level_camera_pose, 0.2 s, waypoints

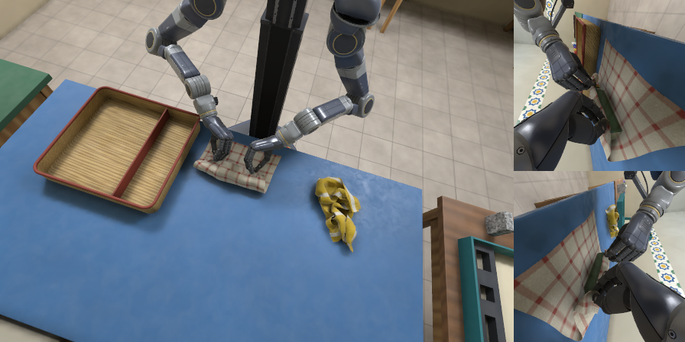R -71 765 432, -22 71 -67, 94 -4 -35, 0, tips 16 43 123, 21 59 125, 4 53 126, -12 51 122, -27 53 110. L 62 764 388, -22 71 -67, 96 4 -27, 0, tips 16 -43 122, 21 -59 124, 4 -56 126, -12 -53 122, -28 -56 109. Base. Camera 817, 8 89 44, 100 -9 0
R482691358478571433594496465000t500500500i500500500m500500500r500500500l500500500 L515691347478571433596504473000t500500500i500500500m500500500r500500500l500500500 B500500500

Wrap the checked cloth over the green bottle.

R482692358478571433594496466000t501511496i500496499m500493497l500501500 L516691347478571433596504473000t500493497i500502499m500505498
